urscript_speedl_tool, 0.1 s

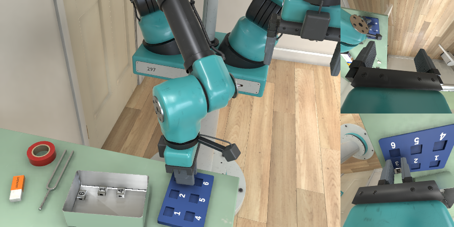R 44 584 493, 13 99 -4, -24 -1 -97, 19. L 219 300 498, 0 100 0, 96 0 -29, 94. Camera 612, 1 65 76, 100 -2 0

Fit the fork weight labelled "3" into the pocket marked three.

speedl(in_tool([-0.002, 0.000, 0.018, 0.00, 0.00, 0.00]), a=5) # right
rq_move(217) # right
speedl(in_tool([0.000, 0.000, 0.000, 0.00, 0.00, 0.00]), a=5) # left
rq_move(0) # left
